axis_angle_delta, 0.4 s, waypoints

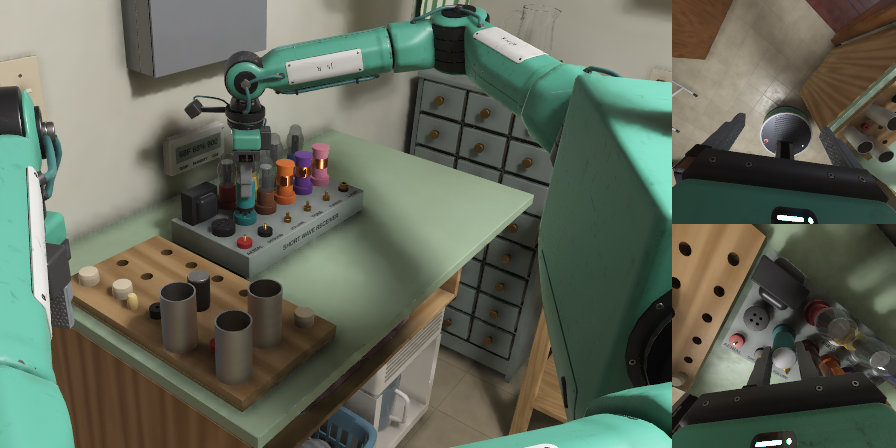R 601 -529 1024, 0 0 -100, 30 -95 0, 33. L 622 135 1165, 0 0 -100, 0 -100 0, 110. Base. Camera 310 556 1572, 9 -87 -49, -99 -14 6

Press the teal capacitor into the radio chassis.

right position: 0.1 0.1 -1.3; rotation: -0.25 0.88 0.40 0.4; gripper: 0.0
left position: 0.0 0.0 0.0
base: 0.0 0.0 0.0
